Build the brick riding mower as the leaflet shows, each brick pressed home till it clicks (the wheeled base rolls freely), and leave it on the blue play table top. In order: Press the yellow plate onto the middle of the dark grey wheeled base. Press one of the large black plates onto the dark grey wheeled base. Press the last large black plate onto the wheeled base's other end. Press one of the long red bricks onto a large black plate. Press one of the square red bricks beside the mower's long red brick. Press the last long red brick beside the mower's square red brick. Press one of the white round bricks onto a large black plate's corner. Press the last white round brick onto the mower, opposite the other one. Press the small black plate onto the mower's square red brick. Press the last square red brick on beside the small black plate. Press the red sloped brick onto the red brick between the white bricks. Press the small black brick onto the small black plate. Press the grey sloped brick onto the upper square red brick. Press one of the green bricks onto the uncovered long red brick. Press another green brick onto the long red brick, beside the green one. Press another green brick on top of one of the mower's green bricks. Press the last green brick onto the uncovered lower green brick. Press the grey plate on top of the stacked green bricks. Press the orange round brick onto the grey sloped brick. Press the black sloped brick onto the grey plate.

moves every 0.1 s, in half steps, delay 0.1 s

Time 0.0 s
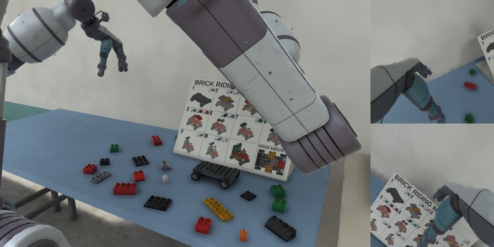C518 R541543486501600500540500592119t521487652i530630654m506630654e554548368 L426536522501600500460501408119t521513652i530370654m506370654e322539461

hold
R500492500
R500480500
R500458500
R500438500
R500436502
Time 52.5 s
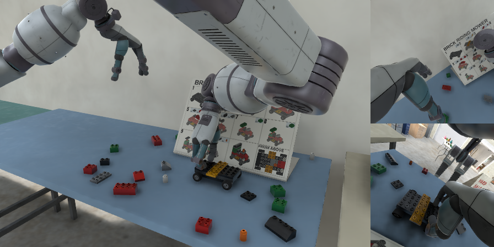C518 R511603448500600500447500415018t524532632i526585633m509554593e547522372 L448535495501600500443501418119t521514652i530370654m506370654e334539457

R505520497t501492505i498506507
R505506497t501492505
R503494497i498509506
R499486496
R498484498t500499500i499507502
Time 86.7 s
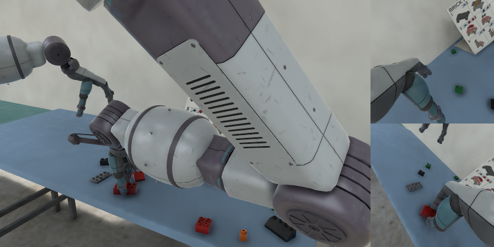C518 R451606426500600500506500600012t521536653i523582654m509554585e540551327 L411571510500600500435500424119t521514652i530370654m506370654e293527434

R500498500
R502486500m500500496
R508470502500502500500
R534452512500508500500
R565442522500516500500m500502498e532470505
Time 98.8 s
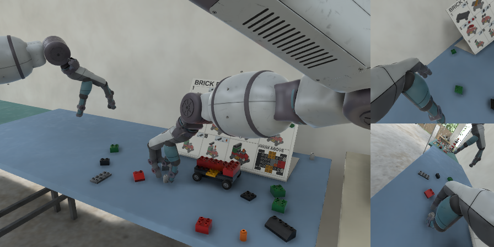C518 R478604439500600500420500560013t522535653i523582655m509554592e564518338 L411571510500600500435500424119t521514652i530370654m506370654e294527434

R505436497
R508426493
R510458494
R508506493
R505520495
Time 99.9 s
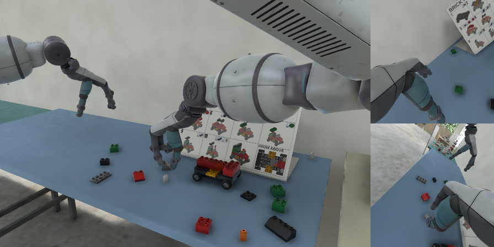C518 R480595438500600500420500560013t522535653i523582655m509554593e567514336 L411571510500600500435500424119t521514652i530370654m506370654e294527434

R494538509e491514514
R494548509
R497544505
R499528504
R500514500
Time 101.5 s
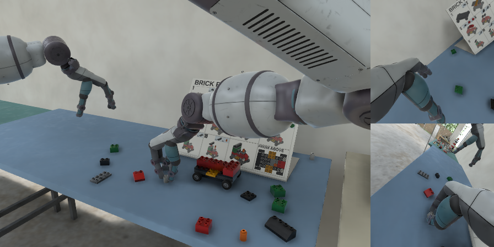C518 R479606439500600500420500560003t521540653i524573656m509554593e564519338 L411571510500600500435500424119t521514652i530370654m506370654e293527434

Rt501511497i501489496m500500496
Rt502515496i503486495
Ri502487495m500500496
Rt501515495i502486495m500500496
Rm500500496
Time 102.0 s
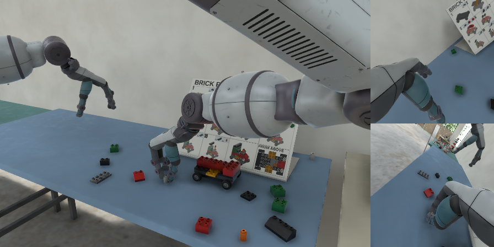C518 R479606439500600500420500560002t521541653i524571654m509554588e564519338 L411571510500600500435500424119t521514652i530370654m506370654e293527434

Rt502515496m500500496
R500498500m500500496
R500486500
R502470500m500500496
R510444502500504500500
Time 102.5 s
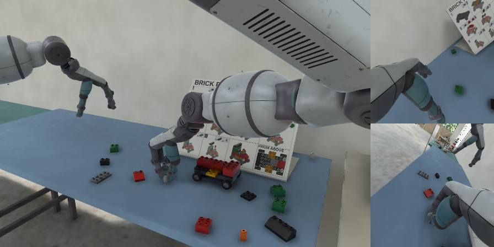C518 R479604439500600500420500560001t521541653i524571655m509554582e565518338 L411571510500600500435500424119t521514652i530370654m506370654e293527434

R523424505500508500500
R555424512500510500500m500502498e529452482
R584438519500514502500e528450475
R596462521500514502500
R590482520500510500500
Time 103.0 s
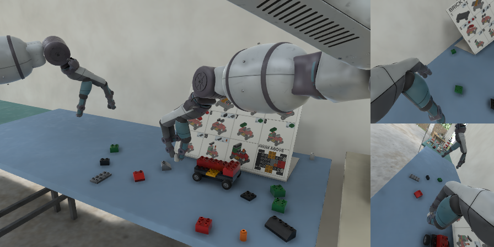C518 R493586442500600501426500568002t521541653i524571655m509556578e571507332 L411571510500600500435500424119t521514652i530370654m506370654e293527434

R561506513498506500500
R527516508
R508516502
hold
R500500500
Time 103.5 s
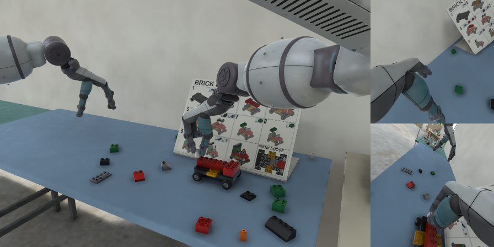C518 R504588445500600500429500570002t521541653i524571655m509556578e571506330 L411571510500600500435500424119t521514652i530370654m506370654e293527434

hold
hold
R498506500
R497512497500498500500
R497524497500496500500
R498530500
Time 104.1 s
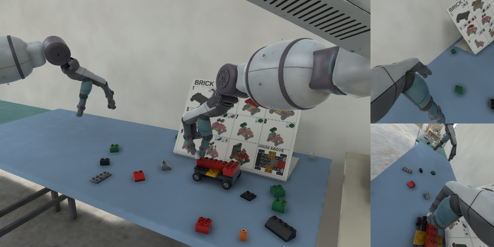C518 R503589444500600500428500569002t521541653i524571655m509556578e571508331 L411571510500600500435500424119t521514652i530370654m506370654e293527434

R498528500
R500518500
R500508498
hold
R500500500
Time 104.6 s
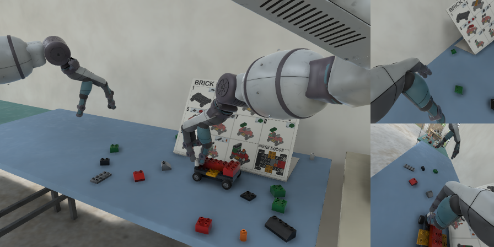C518 R503595444500600500427500569002t521541653i524571655m509556578e570510331 L411571510500600500435500424119t521514652i530370654m506370654e293527434

hold
hold
hold
R502500502
hold
R502502502
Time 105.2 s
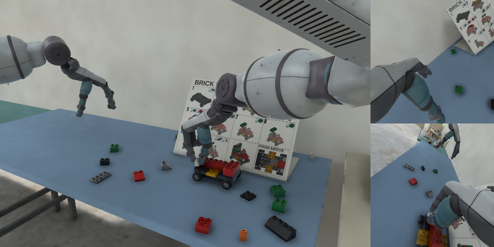C518 R503595445500600500427500569002t521541653i524571655m509556578e570510331 L411571510500600500435500424119t521514652i530370654m506370654e293527434

hold
R500504500
R500506500t503515495
R500510500
R500510500
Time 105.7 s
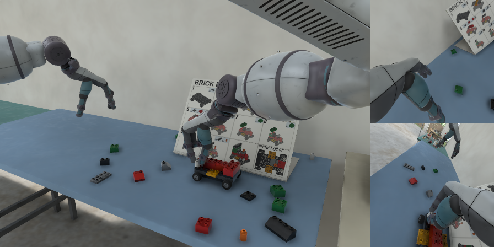C518 R503596445500600500427500569002t521542653i524571655m509556578e570510331 L411571510500600500435500424119t521514652i530370654m506370654e293527434

R500510498
hold
hold
R500504500
R500502500t503511497i502490497
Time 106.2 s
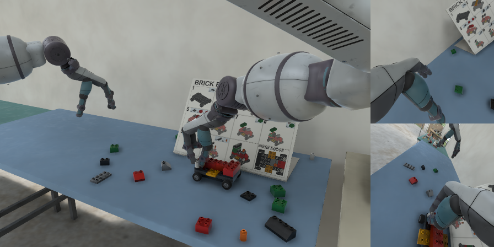C518 R503596445500600500427500569002t521541653i524571655m509556578e569511331 L411571510500600500435500424119t521514652i530370654m506370654e293527434

Rt501504499i501496499
R500500500t500499500i500501500
hold
R500500500t500499500
Ri500501500
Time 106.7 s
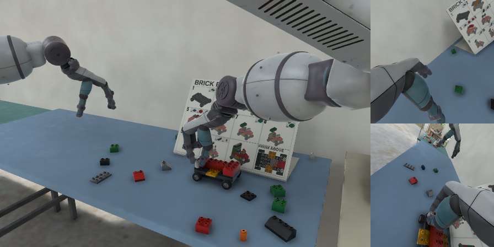C518 R503596445500600500427500569005t521540653i524573655m509556578e569511331 L411571510500600500435500424119t521514652i530370654m506370654e293527434

Rt500498500
Ri499502500
hold
Ri499503500m500498503
R500494500t500501500m500500505
R502480498i500502500m500500507e506484499
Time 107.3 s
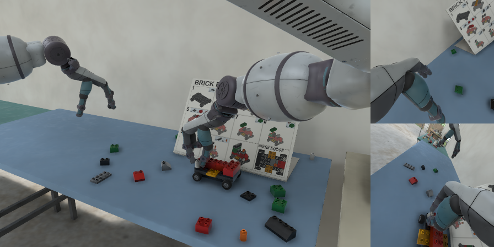C518 R503596445500600500427500569008t521538653i524576655m509555580e570511331 L411571510500600500435500424119t521514652i530370654m506370654e293527434

R516464491500506500500m500500504
R547452472500514500500m500497506
R578456452500522500500m500499506
R603464443500530500500m500500506
R613474443500534502500m500500503e518454401
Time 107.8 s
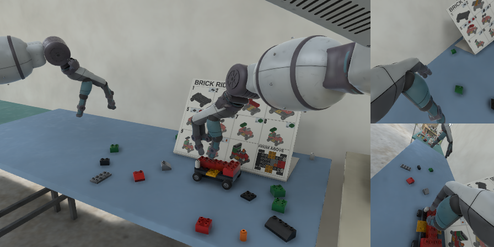C518 R515586438500600500437500577007t521539653i524578655m509554590e574502316 L411571510500600500435500424119t521514652i530370654m506370654e293527434

R620480449500536502500m500500502e512454408
R624480458500534500500e506458419
R628478467500534500500e503464433
R628478475500536500500e502468445
R629482479498536500500e501474459
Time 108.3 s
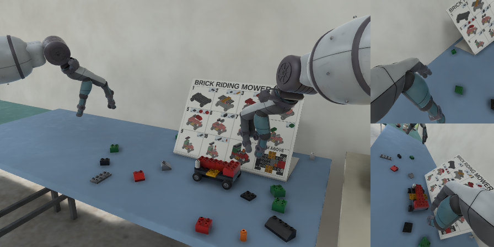C518 R549580426499600500466499594007t521539653i524578655m509554592e576491295 L411571510500600500435500424119t521514652i530370654m506370654e293527434

R631478490500534498500e500478471
R633478499500534498500e501480486
R629482502500534498500
R620482504500532498500
R602488504498526498500
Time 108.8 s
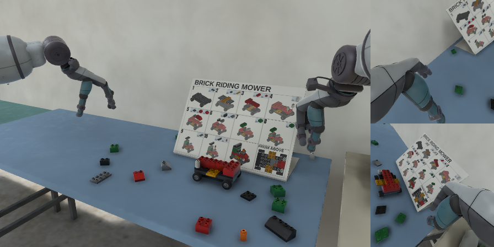C518 R584574424499600500497500600007t521539653i524578655m509554592e576486291 L411571510500600500435500424119t521514652i530370654m506370654e293527434

R572490506500518498500
R540494505
R516498502500502498500
hold
hold
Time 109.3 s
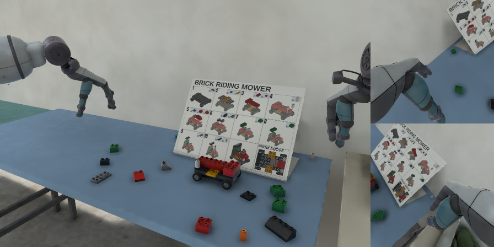C518 R598572425499600500509500600007t521539653i524578655m509554592e577487293 L411571510500600500435500424119t521514652i530370654m506370654e293527434

hold
hold
R503506513500498500500t500497501i499503500
R506512530498496500500t500496501i499504500
R510522556498488500500t500496500
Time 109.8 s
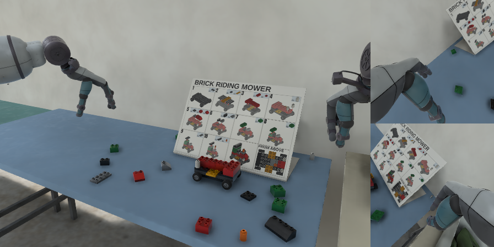C518 R598574428500600500507500600010t521536653i523580655m509554592e577488296 L411571510500600500435500424119t521514652i530370654m506370654e293527434

R518530578500482500500
R524538597500478500500e496540612
R526542606500474498500e490544631
R525542610500472498500e477546640
R524546606500474498500
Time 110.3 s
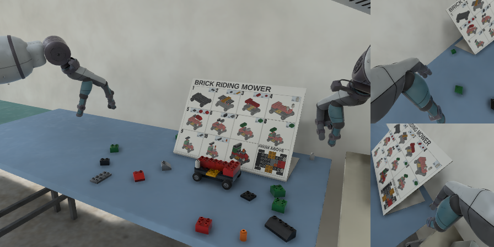C518 R604584453499600500485500599013t521534653i523581655m509554592e574500327 L411571510500600500435500424119t521514652i530370654m506370654e294527434

R523542599501478496500
R519544582499482496500
R511538552498490498500
R505528526500496498500
R505514505
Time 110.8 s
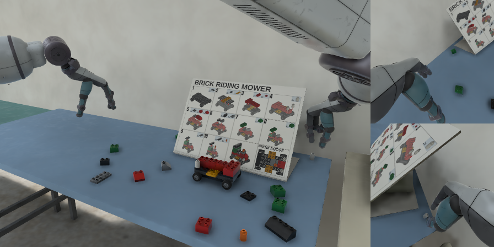C518 R608594472499600500471500596013t521534653i523581655m509554592e563508358 L411571511500600500435500424119t521514652i530370654m506370654e294527434

hold
hold
hold
hold
hold
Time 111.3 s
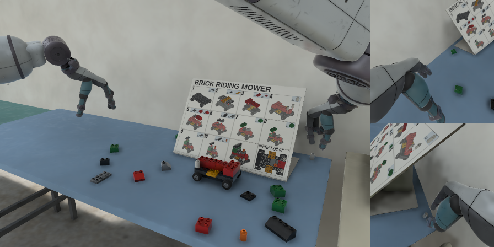C518 R609594472500600500471500596013t521534653i523581655m509554592e563508358 L411571510500600500435500424119t521514652i530370654m506370654e293527434

R499508504
R498520508
R495538513
R497548516
R498544510
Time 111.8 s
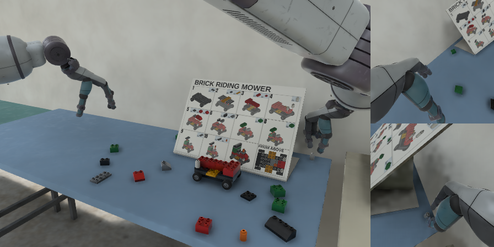C518 R608602474499600501471499596013t521534653i523581655m509554592e558511366 L411571510500600500435500424119t521514652i530370654m506370654e294527434

R499530504498500498500
R502512500
R500502500
hold
Rt500502500i500498500
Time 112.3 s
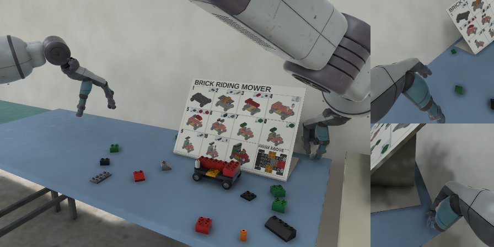C518 R608605475500600500471500596013t521534653i523581655m509554592e555512369 L411571510500600500435500424119t521514652i530370654m506370654e293527434

Rt501505500i501494500
hold
Rt500504500i501494500
Rt500503500i501494500
Rt500503500i501494500
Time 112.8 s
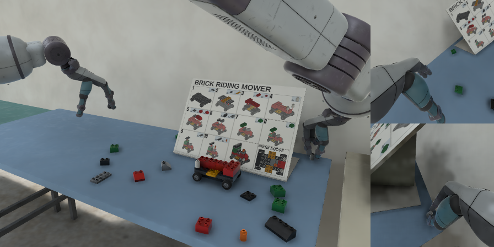C518 R608605475500600500471500596004t522540653i524574655m509554592e555512369 L411571510500600500435500424119t521514652i530370654m506370654e293527434

Rt500501500i500498500
Rt500505499i500495498
Rt501511497i502489496m500500496
Rt501515495i502485494
Ri502486495m500500496
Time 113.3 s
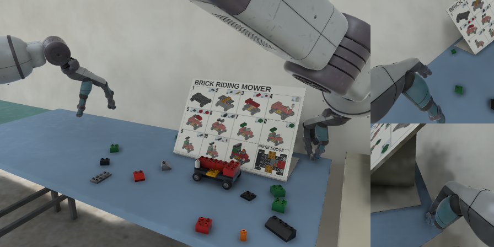C518 R608605475500600500471500596002t521541653i524571655m509554589e555512369 L411571510500600500435500424119t521514652i530370654m506370654e293527434

Rt501515495i502486495m500500496
Rt502515496m500500496
Rm500500496
Rm500500496
R500498500
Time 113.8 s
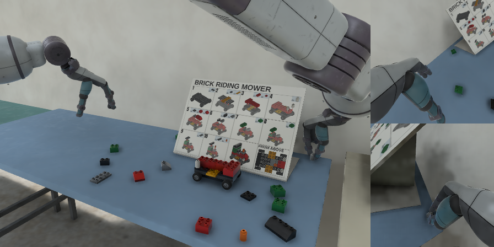C518 R608605475500600500471500596001t521541653i524571655m509554583e555512369 L411571510500600500435500424119t521514652i530370654m506370654e293527434

R500484498m500500496
R499468494500498500500e528484465
R495450466500494500500e550478423
R490444434500492502500m500501498e560478384
R485446402502488502500e559478362
